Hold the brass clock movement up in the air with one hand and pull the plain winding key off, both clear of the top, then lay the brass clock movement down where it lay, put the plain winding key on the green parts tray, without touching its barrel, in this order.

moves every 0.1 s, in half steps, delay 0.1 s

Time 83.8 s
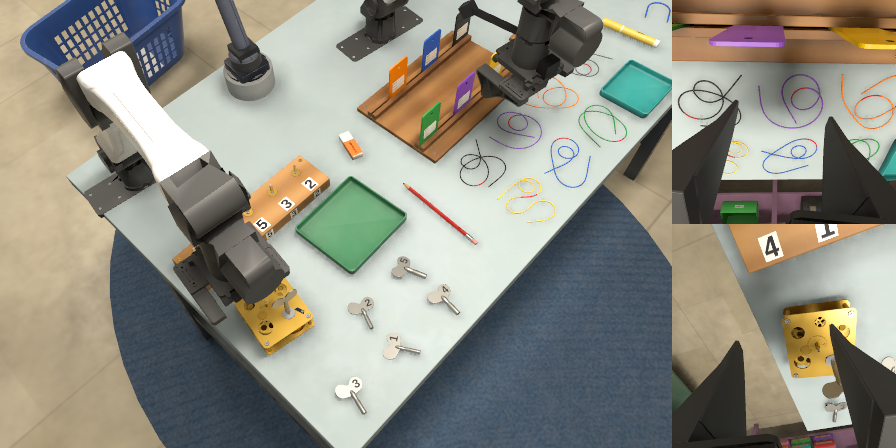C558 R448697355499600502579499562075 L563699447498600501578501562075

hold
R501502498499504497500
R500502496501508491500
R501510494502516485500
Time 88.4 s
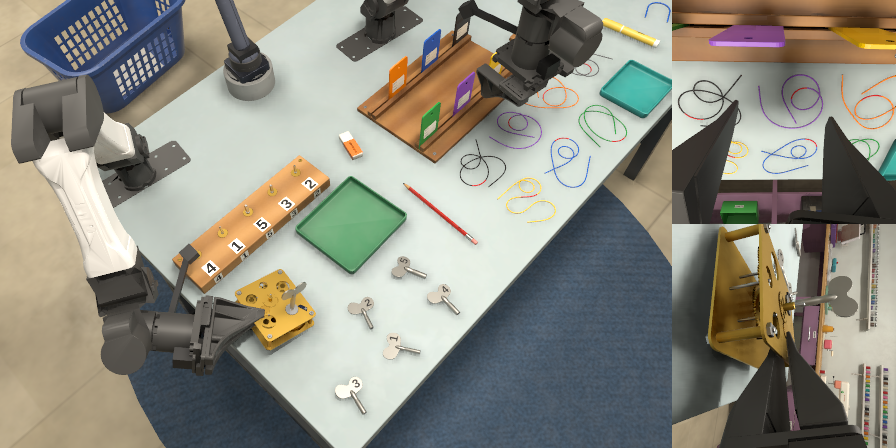C558 R459709346598520501520404518006 L563699447498600501578501562075

R501482510493496492500
R502482508495496493500
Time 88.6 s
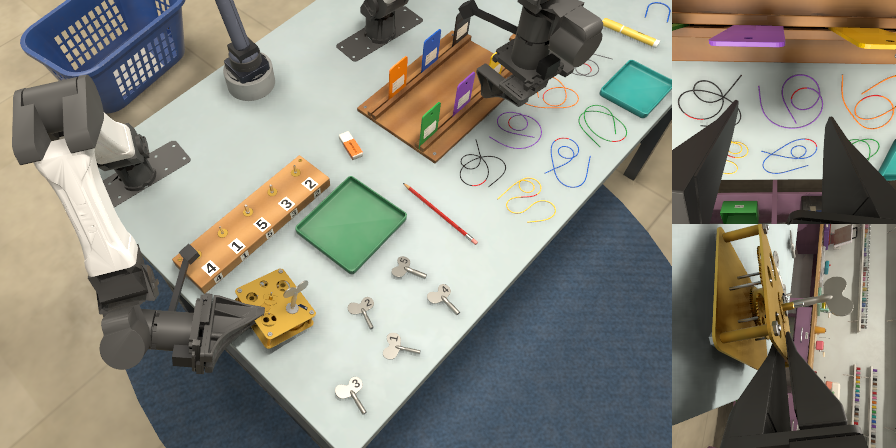C558 R459709346598519501518404520005 L563699447498600501578501562075

hold
hold
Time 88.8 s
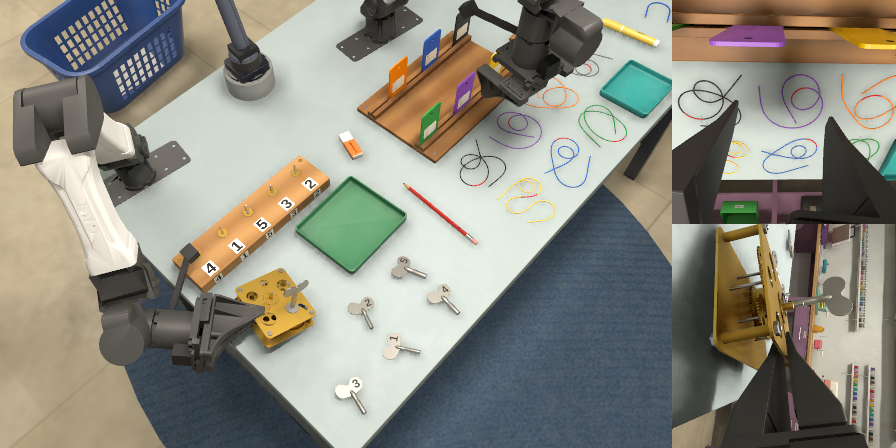C558 R459709346598518500518404520005 L563699447498600501578501562075

R501480505 L493500484497498501500
R501474505497494494500 L486500469495498501500
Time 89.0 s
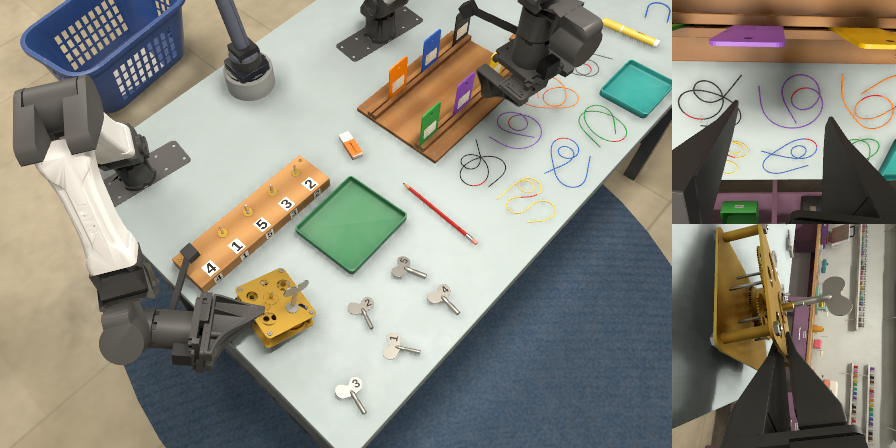C558 R459709346598518500518404520005 L563699447498600501578501562075

R504464505495492493500 L475492447490496501500
R504450505494490490500 L467486425485496503500
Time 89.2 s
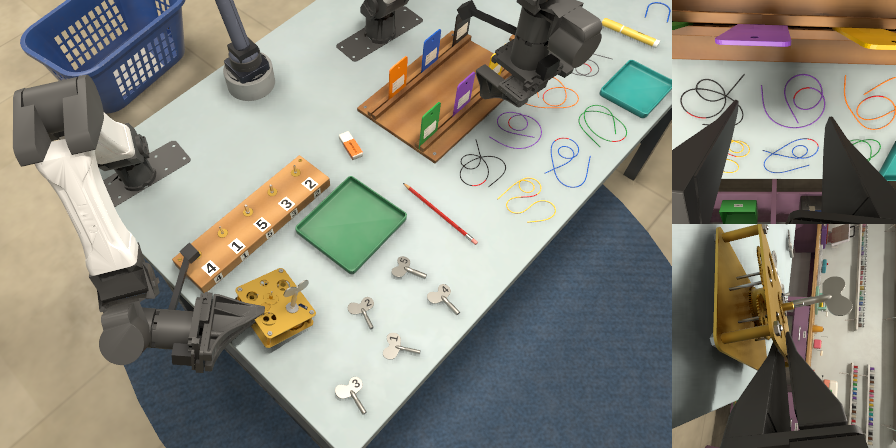C558 R459709346598518500518404520005 L561698444498600499578502563075

R505428503492490491500 L453478410480494502500
R509408505488490489500 L441474406478494506500
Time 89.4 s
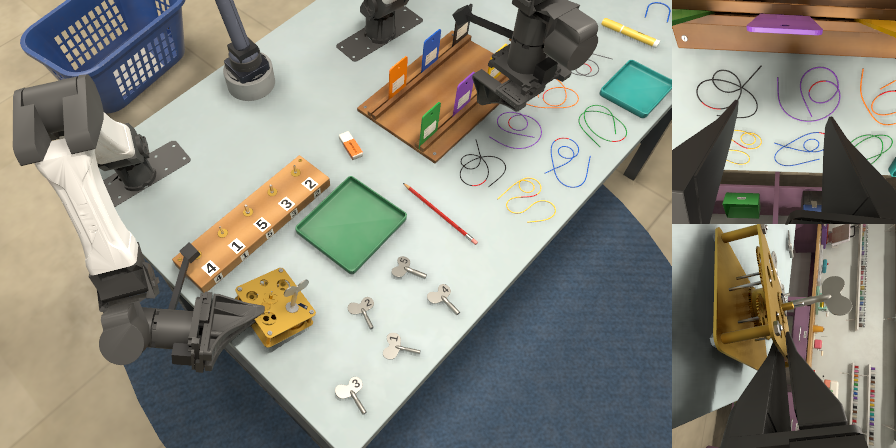C558 R459708347598518501518404519006 L558696437497600494577506564075

R517392510481488489500 L428470401477494508500
R528388519475486490500 L423468398476494509500
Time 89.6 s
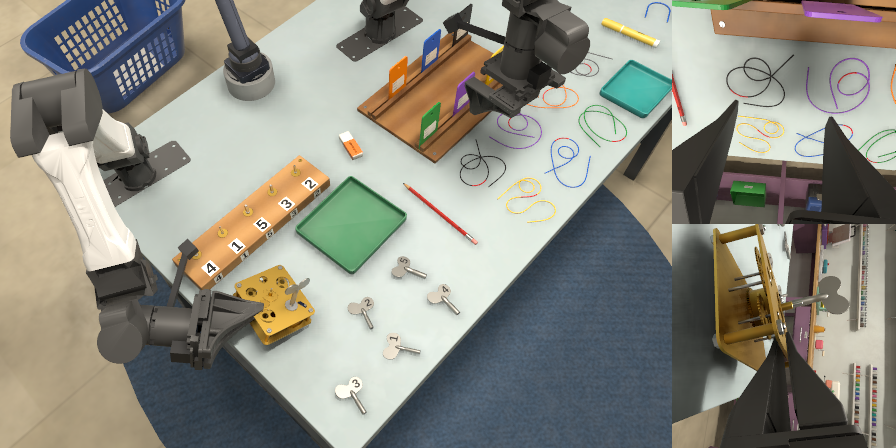C558 R460704347598518501518404520006 L552693429496599487575512565075

R543390537471482495500 L415466403478494510500
R551396555468480495500 L409462410480496511500
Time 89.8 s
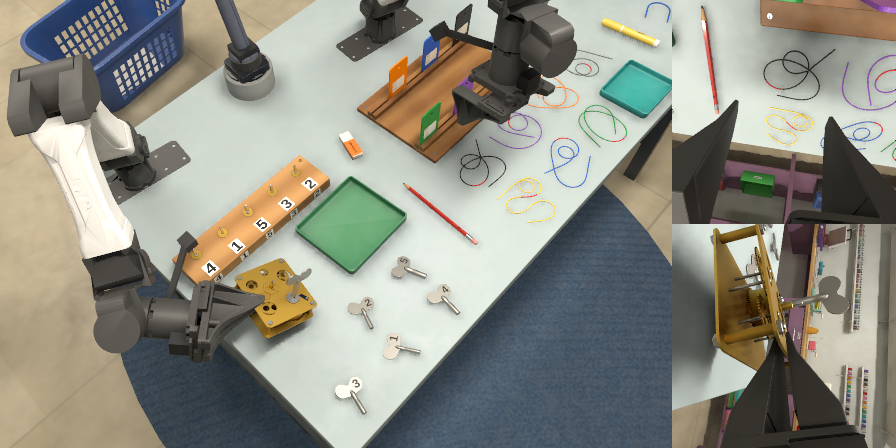C558 R462697348598519502518405525006 L545690420494598479574518565075

R554408570466476494500 L403458421480496514500
R552418578465474493500 L399456430481498517495
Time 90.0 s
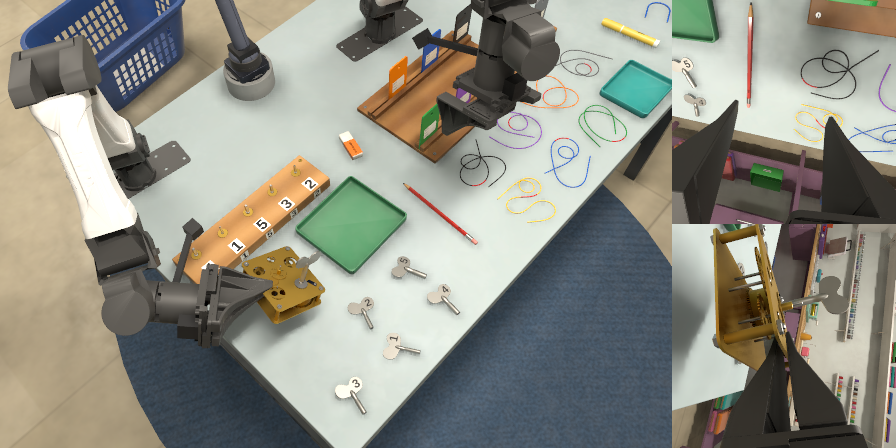C558 R466693352598521503519407531006 L539687414492596474572523565075

R550426585462474494500 L396454436483498518500
R547430590460476493500 L392454435482500520497
